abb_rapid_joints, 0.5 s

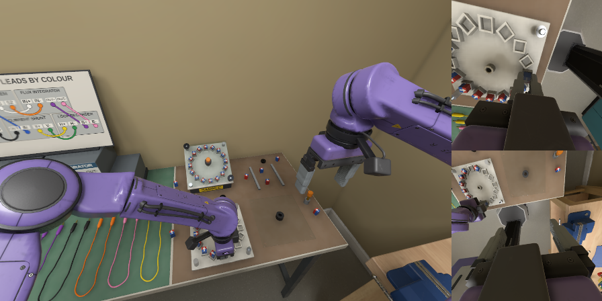R joints 149 72 65 121 -6 -138 103, 359 -290 341, 0 0 -100, 0 -100 0, 94. L joints 116 -2 54 102 -50 -60 13, 377 -58 42, 0 0 -100, -100 1 0, 15. Torso joints 784. Base. Camera 134 -18 653, 77 -16 -62, -20 -98 0
T_ROB_R: MoveAbsJ [149.4,72.2,64.5,121.0,-5.6,-138.4,102.8], vmax, fine, tool0;
T_ROB_R: g_MoveTo 94.0;
T_ROB_L: MoveAbsJ [115.8,-2.4,53.9,101.7,-50.1,-60.3,12.9], vmax, fine, tool0;
T_ROB_L: g_MoveTo 14.8;
Set_torso [784.1];
Set_base [0.0,0.0,0.0];

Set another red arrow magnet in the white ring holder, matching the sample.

T_ROB_R: MoveAbsJ [148.8,71.7,64.7,120.9,-5.8,-137.8,102.1], vmax, fine, tool0;
T_ROB_L: MoveAbsJ [115.4,-2.7,53.5,101.5,-50.6,-59.7,13.0], vmax, fine, tool0;
T_ROB_L: g_MoveTo 0.0;
